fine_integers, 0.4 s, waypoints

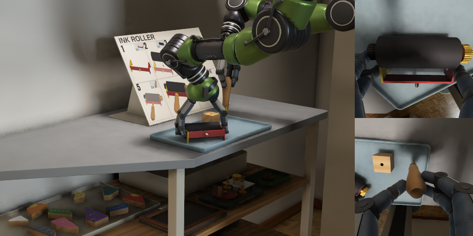R 593 -87 132, 0 0 -100, 18 -98 0, 18, tips 0 -17 145, 12 19 147, -12 18 147. L 521 120 34, 3 -4 -100, -63 -78 1, 110, tips 0 67 147, 12 -66 147, -12 -53 147. Base. Camera -484 1368 473, 64 -73 -25, -75 -66 1
59309,-8654,13154,31286,2761,58,1826,0,-1725,14485,1151,1859,14658,-1151,1763,14652,52106,12036,3440,29370,-10361,660,10964,0,6731,14668,1152,-6617,14731,-1151,-5268,14689,0,0,0

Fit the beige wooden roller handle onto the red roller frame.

58945,-8317,13947,31163,3221,541,330,0,-133,13817,1152,505,14202,-1152,366,14152,52133,11982,3606,29359,-10358,646,9482,0,4285,15050,1152,-4522,15036,-1151,-3074,14592,5,6,1
